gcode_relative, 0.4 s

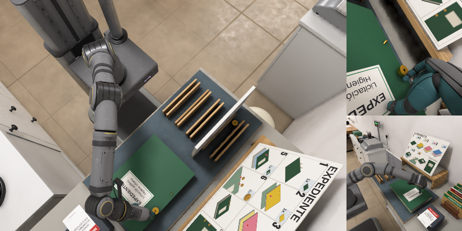R 572 -279 910, 0 0 -100, 92 40 0, 30, tips 13 10 104, 12 70 105, 5 36 62. Base. Camera 605 -162 1833, -21 21 -95, 72 69 0

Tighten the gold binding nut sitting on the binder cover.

G91 G1 X2.7 Y21.7 Z0.5 A0.0 B0.0 C0.0 S29.2
